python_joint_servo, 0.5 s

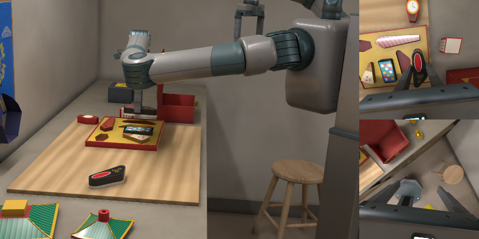R joints 115 35 -88 112 -65 97 -101, 505 -134 320, 0 0 -100, 0 -100 0, 128. L joints 71 53 -65 100 80 -101 89, 607 360 86, -1 0 -100, 72 -69 0, 45. Torso joints 653. Base. Camera -802 1483 545, 70 -67 -27, -68 -73 5
right.servo_j([2.007, 0.603, -1.540, 1.947, -1.134, 1.692, -1.764])
right.gripper.move(0.128)
left.servo_j([1.234, 0.926, -1.133, 1.743, 1.401, -1.763, 1.560])
left.gripper.move(0.045)
torso.move(0.653)
base.move(0.000, 0.000, 0.000)

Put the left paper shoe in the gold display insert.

left.servo_j([1.217, 0.917, -1.141, 1.728, 1.377, -1.746, 1.577])
left.gripper.move(0.043)
